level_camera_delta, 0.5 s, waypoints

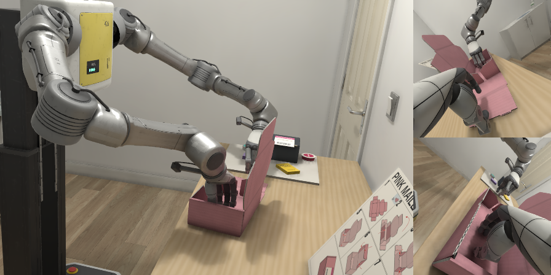R 83 540 1065, 14 99 -3, 36 -3 93, 34, tips 14 26 134, 25 76 135, 7 76 135, -11 76 131. L 185 518 1326, -7 97 -23, 19 24 95, 28, tips 15 -20 122, 17 -81 123, 6 -47 80, -11 -43 72. Base. Camera 559, 3 30 95, 100 -9 0

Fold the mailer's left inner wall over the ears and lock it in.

R499513500500500501510t500497500i501514502m500500500 L507514501498512498499t500500500i500500500m500500500r500500500 B500500500
